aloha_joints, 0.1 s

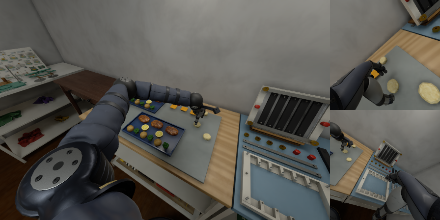R joints 130 51 -74 135 105 -102 86, 334 -152 370, 0 0 -100, 100 0 0, 96, tips 15 -12 123, 21 106 124, 4 106 125, -13 107 122, -28 104 102. L joints 90 45 -104 93 55 -58 68, 638 229 66, 0 0 -100, -99 -10 0, 63, tips 15 -8 124, 24 -86 126, 7 -86 126, -10 -40 66, -21 -39 60. Torso joints 657. Base. Camera 115 56 559, 59 50 -63, 65 -76 0
[1.576, 0.785, -1.811, 1.625, 0.953, -1.013, 1.188, 0.66, 0.015, -0.008, 0.124, 0.024, -0.086, 0.126, 0.007, -0.086, 0.126, -0.010, -0.040, 0.066, -0.021, -0.039, 0.060, 2.267, 0.883, -1.284, 2.353, 1.827, -1.777, 1.500, 1.00, 0.015, -0.012, 0.123, 0.021, 0.106, 0.124, 0.004, 0.106, 0.125, -0.013, 0.107, 0.122, -0.028, 0.104, 0.102, 0.657, 0.000, 0.000, 0.000]

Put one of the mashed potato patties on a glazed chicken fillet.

[1.559, 0.782, -1.812, 1.619, 0.936, -1.001, 1.198, 0.59, 0.015, -0.013, 0.124, 0.024, -0.082, 0.126, 0.007, -0.082, 0.126, -0.010, -0.040, 0.065, -0.021, -0.039, 0.060, 2.266, 0.883, -1.284, 2.352, 1.826, -1.777, 1.500, 1.00, 0.015, -0.012, 0.123, 0.021, 0.106, 0.124, 0.004, 0.106, 0.125, -0.013, 0.107, 0.122, -0.028, 0.104, 0.102, 0.657, 0.000, 0.000, 0.000]
